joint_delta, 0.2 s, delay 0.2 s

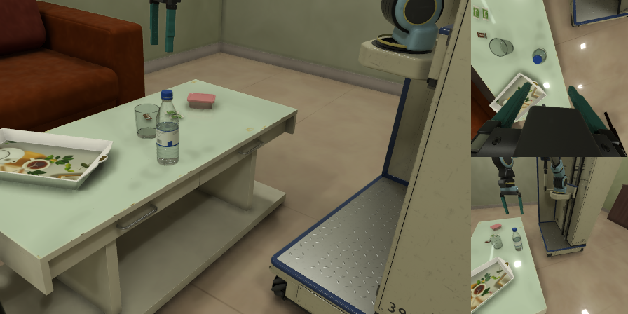R joints 49 37 1 89 4 52 145, 571 -562 358, 8 2 -100, 27 96 4, 80. Torso joints 491. Camera 1264 295 630, -67 -57 -47, -67 74 6

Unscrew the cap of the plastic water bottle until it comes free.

R510501468481473542491500
